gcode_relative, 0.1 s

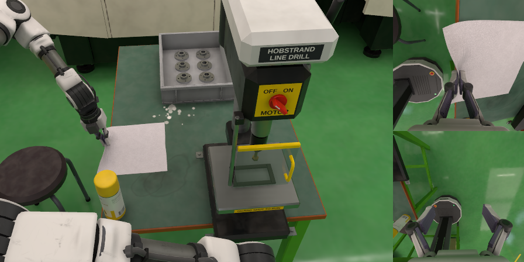R 679 -247 1047, 0 0 -100, 0 -100 0, 96. L 349 457 779, 19 0 -98, 98 -1 19, 2. Camera 592 -428 1732, 6 69 -72, 100 -9 0

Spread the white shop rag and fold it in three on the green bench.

T2 G91 G1 X2.1 Y-1.7 Z2.7 A-0.1 B0.7 C0.1 S5.5
